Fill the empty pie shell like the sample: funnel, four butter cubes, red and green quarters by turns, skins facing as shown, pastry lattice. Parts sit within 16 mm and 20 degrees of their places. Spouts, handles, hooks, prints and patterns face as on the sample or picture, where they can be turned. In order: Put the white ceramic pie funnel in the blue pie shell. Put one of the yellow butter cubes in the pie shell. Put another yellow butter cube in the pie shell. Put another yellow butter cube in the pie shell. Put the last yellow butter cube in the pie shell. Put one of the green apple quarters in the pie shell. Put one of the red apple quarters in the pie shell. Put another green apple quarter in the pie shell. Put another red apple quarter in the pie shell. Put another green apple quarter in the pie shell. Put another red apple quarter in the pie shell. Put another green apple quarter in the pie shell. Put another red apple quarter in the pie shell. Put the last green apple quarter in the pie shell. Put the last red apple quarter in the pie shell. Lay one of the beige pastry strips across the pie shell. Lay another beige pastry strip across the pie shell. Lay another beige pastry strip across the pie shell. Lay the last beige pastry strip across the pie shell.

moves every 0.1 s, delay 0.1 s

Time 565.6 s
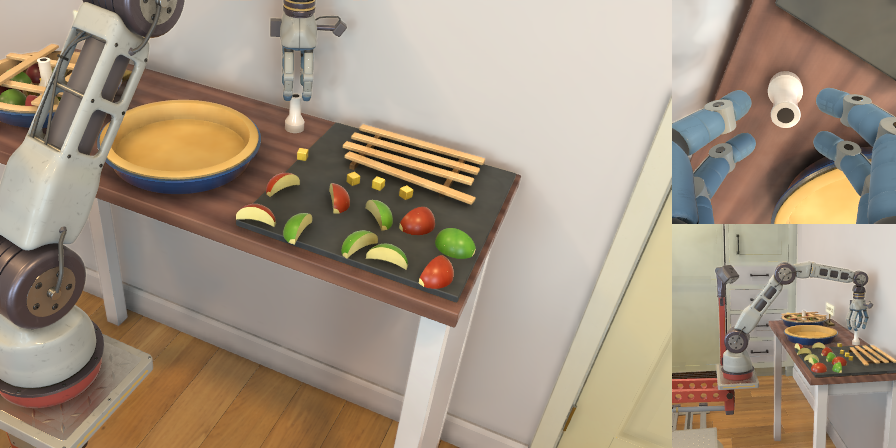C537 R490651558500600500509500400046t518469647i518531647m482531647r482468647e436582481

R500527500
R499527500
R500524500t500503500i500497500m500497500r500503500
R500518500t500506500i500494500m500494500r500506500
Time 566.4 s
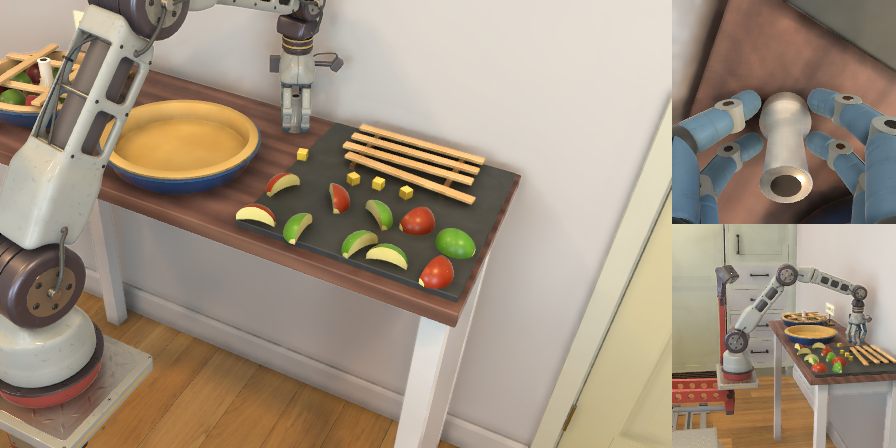C537 R490668558500600500509500400029t518478647i518524647m482524647r482476647e437583483

Rt500501499m500498499r500506499
Rt500504498i500494498m500494498r500505498
Rt500508497i500489496m500489496r500510496
Rt500510497i500486495m500485495r500513495
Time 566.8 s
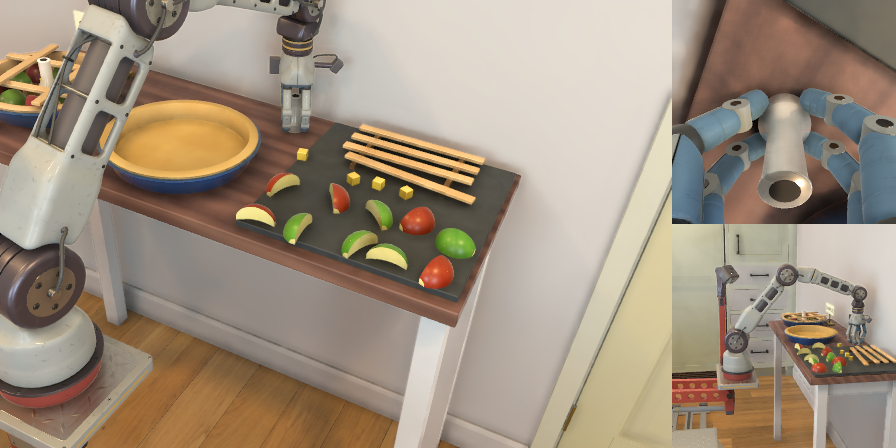C537 R490668558500600500509500400021t519482647i518519647m482520647r482482647e437583483

hold
Rm500487496
R500499500
R500495500
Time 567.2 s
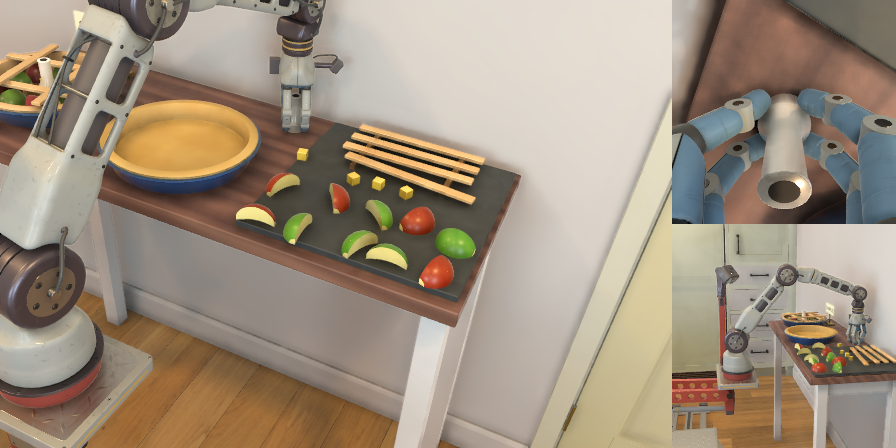C537 R490669558500600500509500400018t519483646i518518646m482518646r482483646e437583483

R500490500
R500484500
R500479500
R500477500
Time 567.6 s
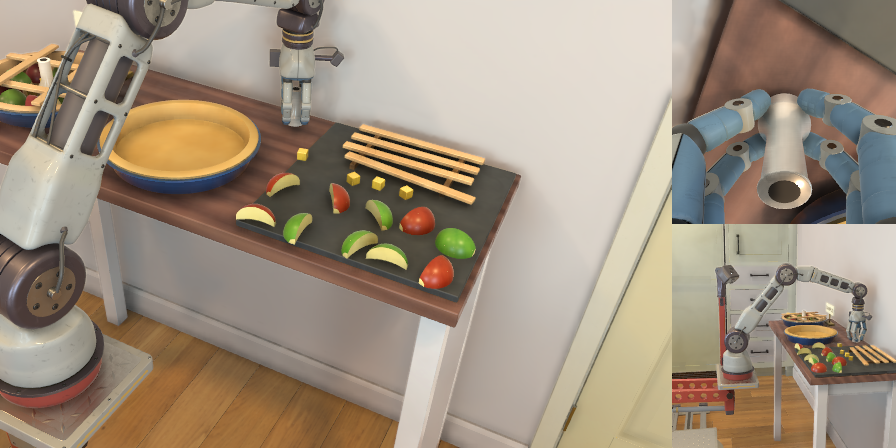C537 R490664557500600500509500400018t519483646i518518646m482518647r482483646e437583482

R500479500
R500487500
R500495500
hold
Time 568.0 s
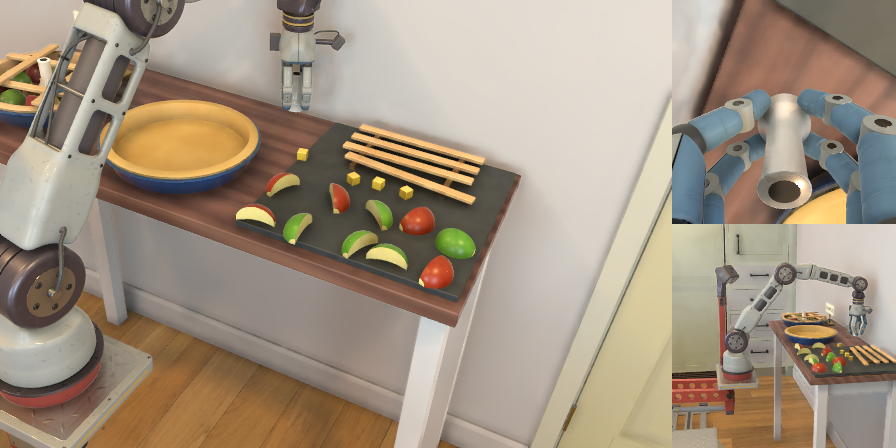C537 R490656557500600500509500400018t519483646i518518646m482518647r482483646e436582481

hold
R495499496500497500500
R489498492500493500500
R480495486500488499500
R474494481500484500500
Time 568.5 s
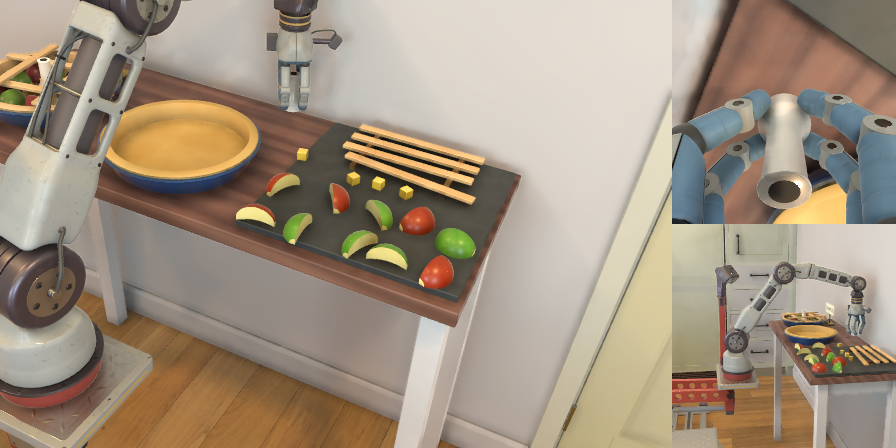C537 R488656556500600500514500401018t519483646i518518646m482518647r482483646e434580479

R470492478500482500500
R469493477499481500500
R468492477499481500500
R469492477500481500500
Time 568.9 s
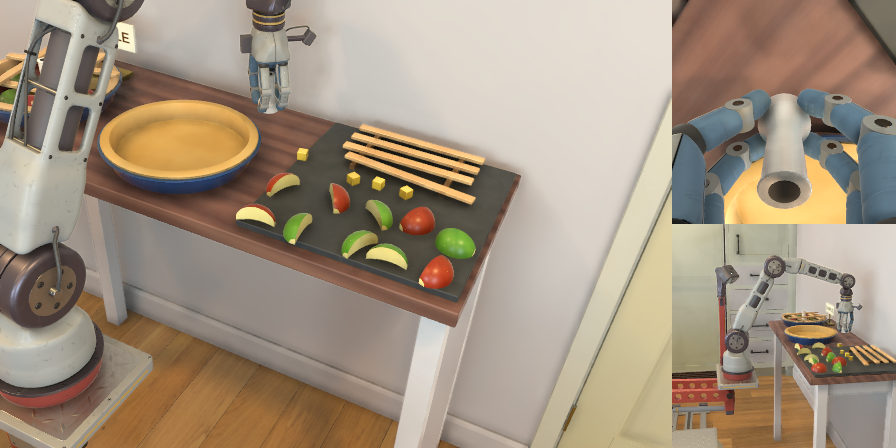C537 R475653547500600500538500408018t519483646i518518646m482518647r482483646e425572469

R468492477500481500500
R468492477499481501500
R469493477499481501500
R469493477500481500500
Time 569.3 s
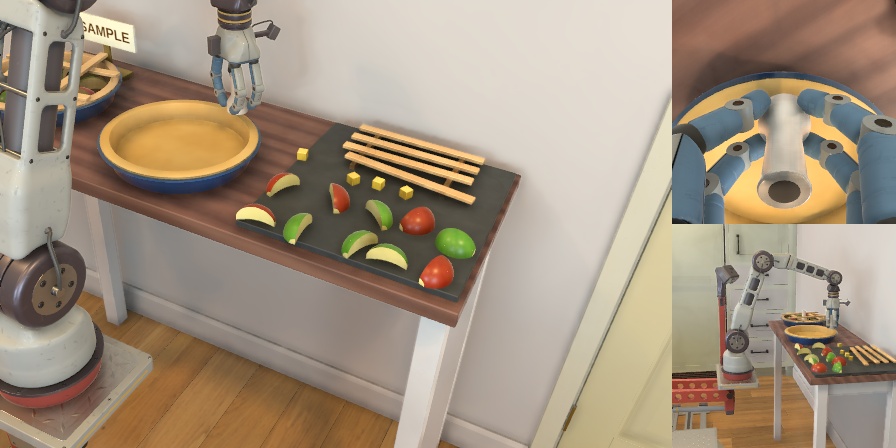C537 R461650538500600500563500422018t519483646i518518646m482518647r482483646e416567458

R468494477500481500500
R469497477499482500500
R471501479499483501500
R475505481500484501500
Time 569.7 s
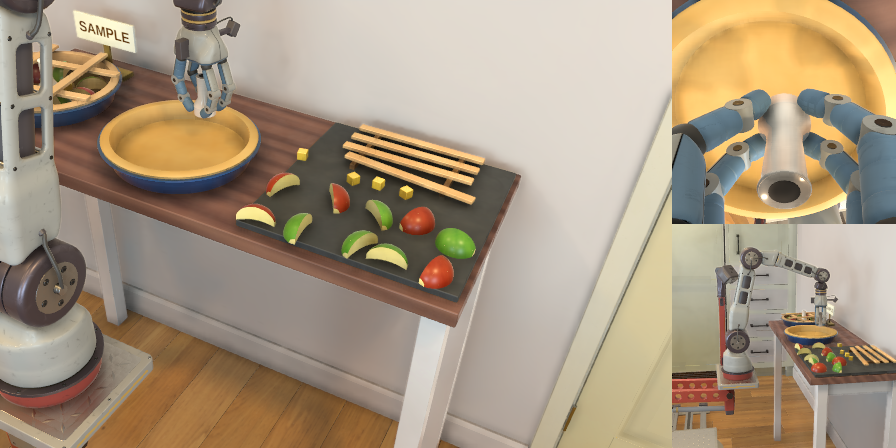C537 R447648528501600500582499443018t519483646i518518646m482518647r482483646e407563445

R482510487500489500500
R490513493500494500500
R496509498
hold
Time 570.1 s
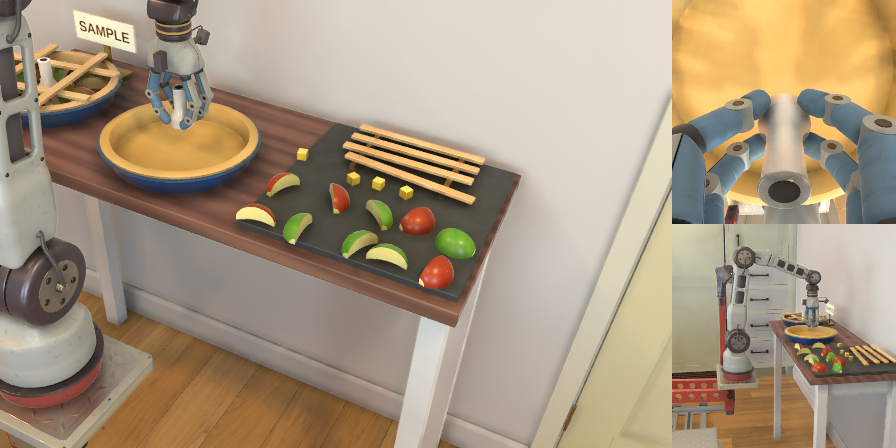C537 R439652523501600500591499458018t519483646i518518646m482518647r482483646e404562439

R500500500
hold
R500501500
R500509499
R500517499
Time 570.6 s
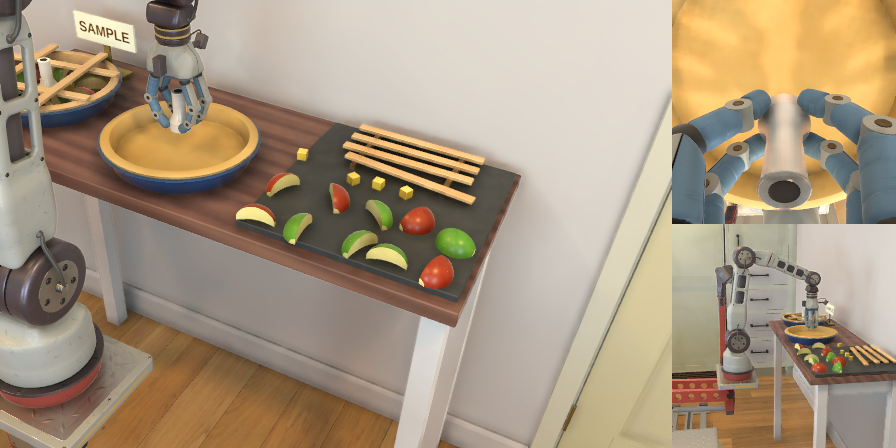C537 R439653523500600500591500458018t519483646i518518646m482518647r482483646e404562439

R500521499
R500520500
R500517500
R500512500t499507498i501491497m501490497r501509497
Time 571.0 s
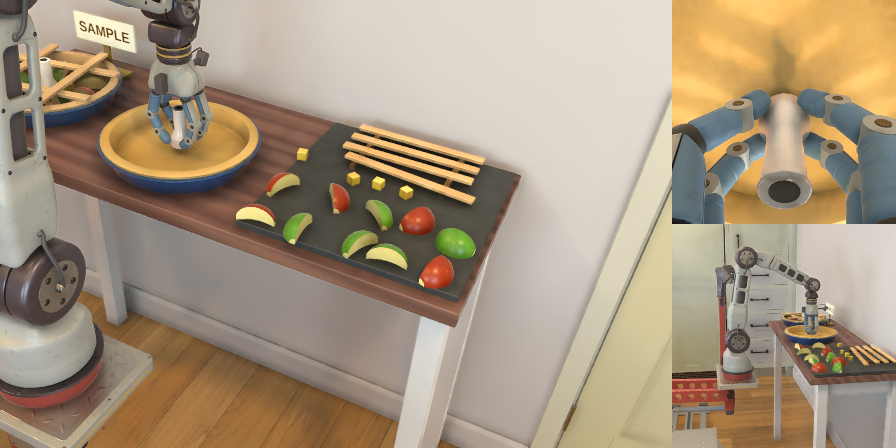C537 R439662522500600500591500458018t519483646i518518646m482518647r482483646e405563442

R500507500t500502499i500497499m500497499r500503499
R500504500t500499500i500501500m500501500r500499500
R500503500
R500502500t500499500i500501500m500501500r500499500
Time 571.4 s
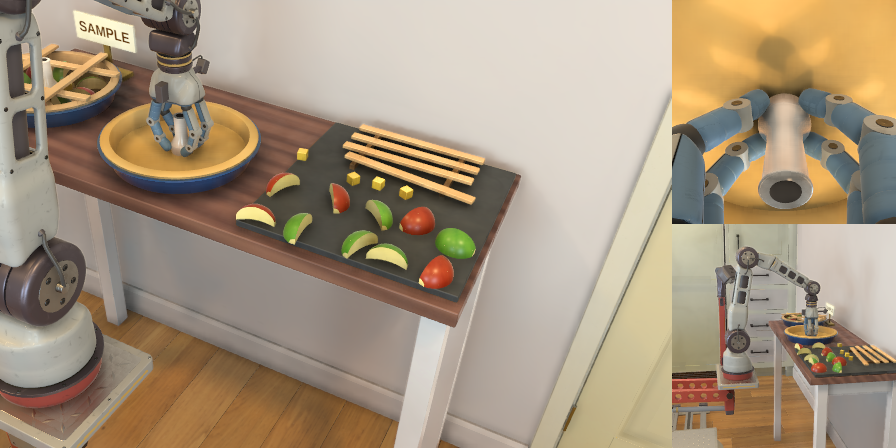C537 R439665522500600500591500458021t519482647i518519647m482519647r482481647e406563443

Rt500499500r500499500
Rt500497500i500503500m500503500r500497500
Rt500492500i500507500m500507500r500493500
Rt500490500i500510500m500510500r500491500
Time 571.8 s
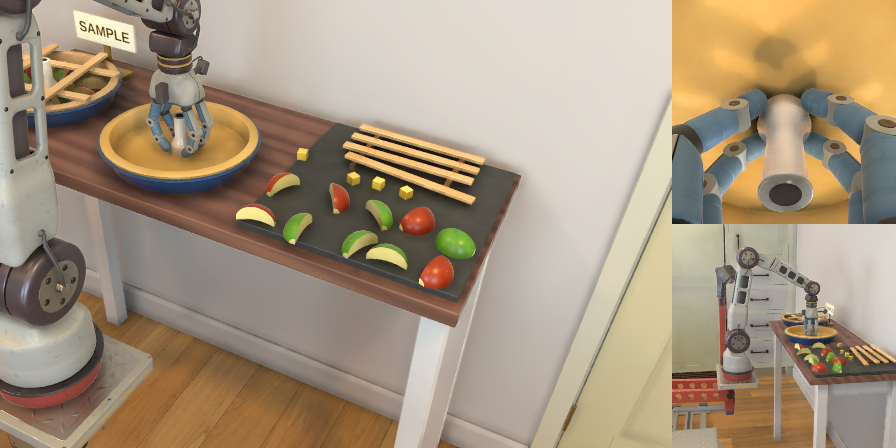C537 R439665522500600500591500458025t519480647i518521647m482521647r482479647e406563443

Rt500494500i500506500m500506500r500494500
Ri500502500m500502500
R500497500
R500490500
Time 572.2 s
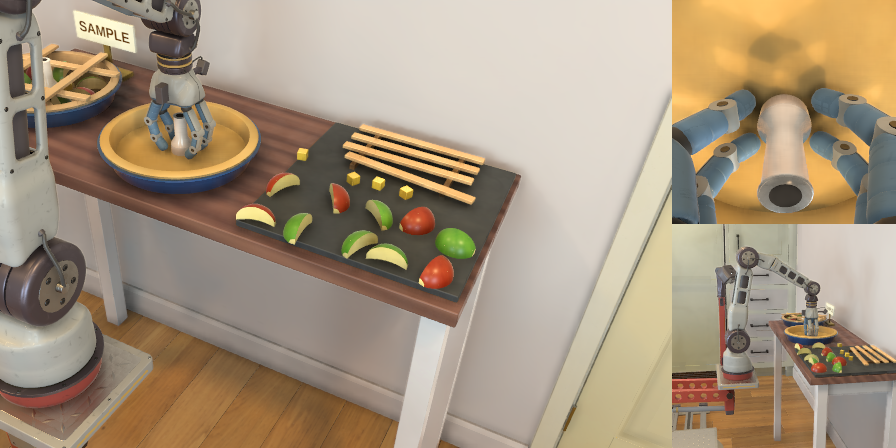C537 R439665522500600500591500458039t519472647i518528647m482528647r482472647e406563443

R500479500t500503500i500497500m500497500r500503500
R500467500t500502500i500498500r500502500
R501461499t500505499i500493498m500492498r500507498
R504465499500498500500t500502500i500498500m500498500r500502500
